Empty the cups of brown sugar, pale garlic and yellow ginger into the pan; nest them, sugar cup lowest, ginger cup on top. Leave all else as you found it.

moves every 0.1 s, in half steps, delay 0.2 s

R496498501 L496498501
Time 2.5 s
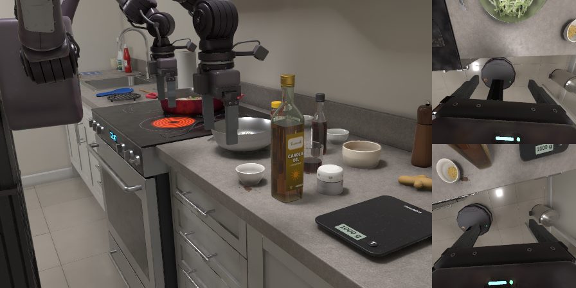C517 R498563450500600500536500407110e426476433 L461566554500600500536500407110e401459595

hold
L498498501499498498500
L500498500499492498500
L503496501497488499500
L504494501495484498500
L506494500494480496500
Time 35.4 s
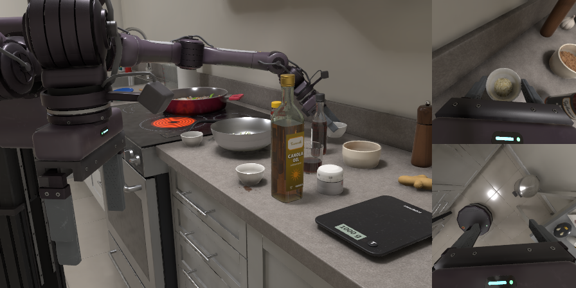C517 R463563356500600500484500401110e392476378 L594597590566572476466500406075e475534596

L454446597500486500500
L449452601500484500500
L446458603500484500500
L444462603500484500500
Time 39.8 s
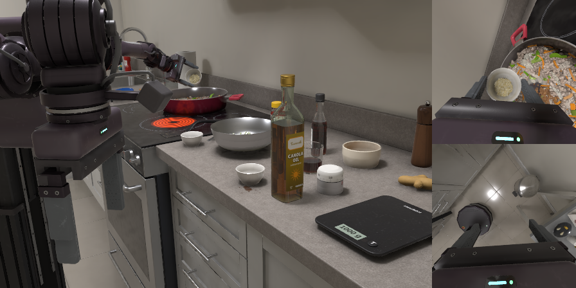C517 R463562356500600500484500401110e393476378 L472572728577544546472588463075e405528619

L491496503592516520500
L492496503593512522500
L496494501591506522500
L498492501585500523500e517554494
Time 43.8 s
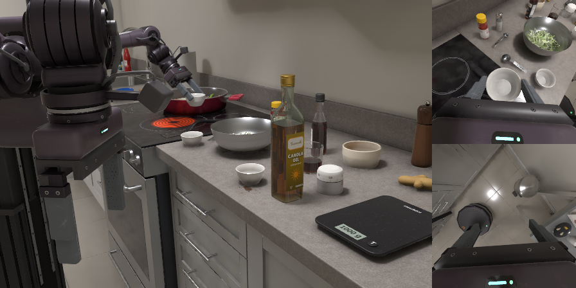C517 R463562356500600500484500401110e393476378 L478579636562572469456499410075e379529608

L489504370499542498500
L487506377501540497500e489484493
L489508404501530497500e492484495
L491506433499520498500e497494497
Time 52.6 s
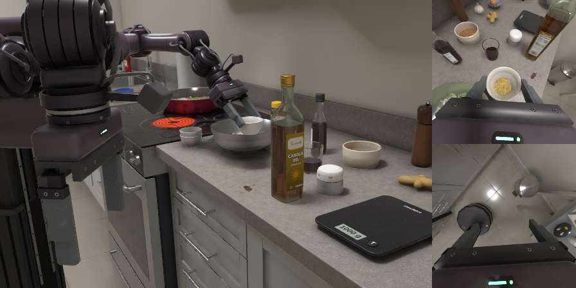C517 R463563356500600500484500401110e392476378 L520577539556572460442499419073e428526620

L490474620500478500500
L487478622500478500500
L484482621500480500500
L482484621502480499500e448514487
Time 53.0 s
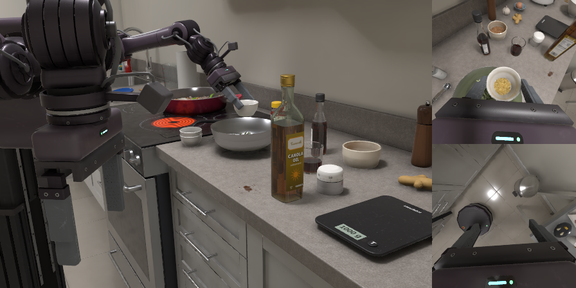C517 R463563356500600500484500401110e392476378 L519571565562572469456499410073e410530619

L480486620502478499500e459514487
L477490619500478500500e464508488
L473492620500480500500e468506488
L471492621500480500500
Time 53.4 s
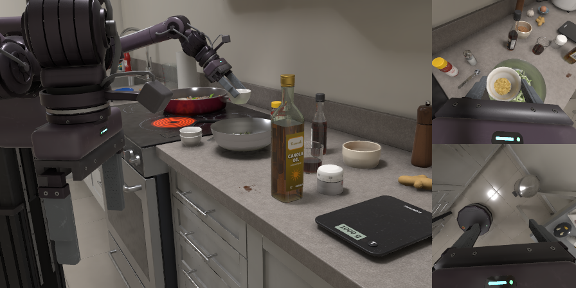C517 R463562356500600500483500401110e393476378 L516567592566572479470500404073e398533616

L469496620500478500500
L468498618502478499500
L466500617502480499500
L463502615500480500500e490498495
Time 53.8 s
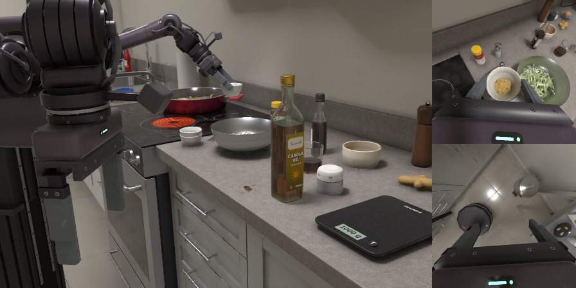C517 R463563356500600500484500401110e393476377 L510566618568572489486499401073e391533614

L461502616500480500500e497500499
L459504617500480500500
L457506616502480499500
L453508612502480499500
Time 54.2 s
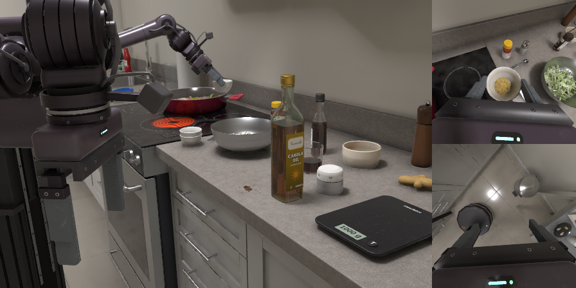C517 R463563356500600500484500401110e393476378 L502567644569572500501499400073e389532613

L450510609500480500500
L453510600500482500500
L462508577502486499500
L472506551502492499500
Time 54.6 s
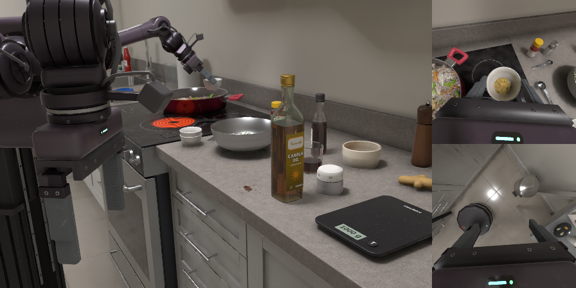C517 R463562356500600500484500401110e393476378 L493569670569572510515499401073e390529614

L485500523
L493498505500498500500
hold
hold
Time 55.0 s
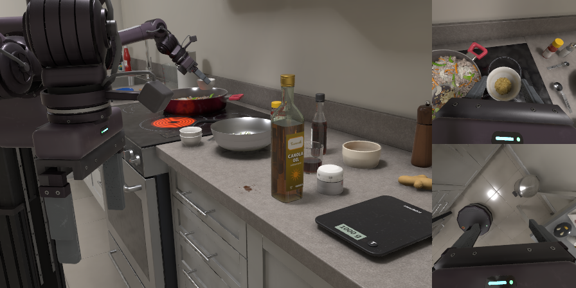C517 R463562356500600500484500401110e393476378 L487571682568572515522499402073e392527615

hold
hold
L499496496
hold
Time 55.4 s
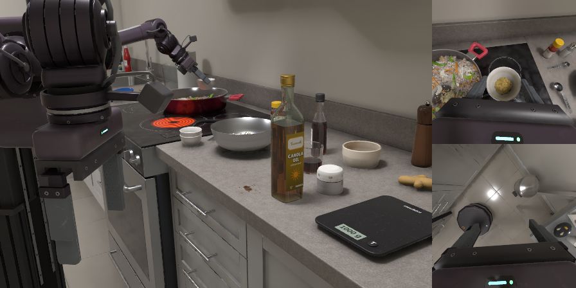C517 R463563356500600500484500401110e393476378 L487571682568572515522499403073e392527615

hold
hold
L490498519504502501500
L480500545509506501500
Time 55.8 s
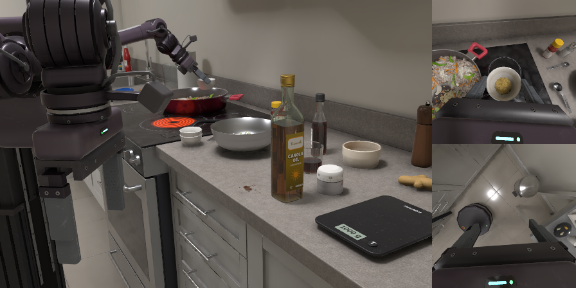C517 R463562356500600500484500401110e393476378 L487570682568572515522499403073e392527615

L470502577520514501500
L463502598532520501500
L458504609543528501500
L458504609554534502500
